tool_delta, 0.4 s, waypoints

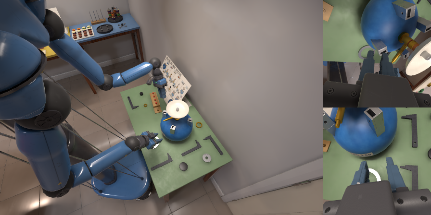R -57 862 401, 54 70 46, 61 5 -79, 36. L -22 774 669, 19 88 -44, 60 -46 -66, 15. Base. Camera 1046, -3 80 59, 100 4 0

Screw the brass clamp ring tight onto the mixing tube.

L488408524518510451529 B500500500
